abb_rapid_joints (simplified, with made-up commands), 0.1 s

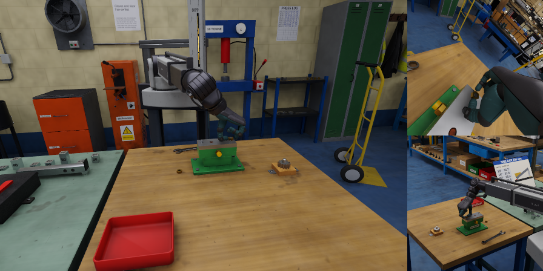R joints -28 87 174 37 -87 -90, 565 396 95, -1 -1 -100, -43 90 -1, 6, tips 18 28 104, 18 65 105, 7 33 70, -8 28 65, -16 30 56. Torso joints 709. Base. Camera 1295 414 394, -92 -15 -36, -15 99 -2
MoveAbsJ [-27.6,87.2,174.3,36.6,-87.1,-89.6], v10, fine, tool0;
g_MoveTo 5.7;
Set_thumb [17.9,28.2,103.8];
Set_index [18.0,65.0,105.1];
Set_middle [6.8,32.7,70.0];
Set_ring [-7.7,28.4,65.3];
Set_little [-16.5,30.5,56.3];
Set_torso [708.7];
Set_base [0.0,0.0,0.0];

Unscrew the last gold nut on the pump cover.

MoveAbsJ [-28.2,86.9,119.6,33.1,-69.8,-66.1], v1500, fine, tool0;
g_MoveTo 5.1;
Set_thumb [17.6,29.6,103.9];
Set_index [17.4,65.1,105.5];
Set_middle [6.8,34.2,77.4];
Set_ring [-7.7,28.4,68.3];
Set_little [-17.0,30.5,61.3];
Set_base [0.1,-0.1,0.0];
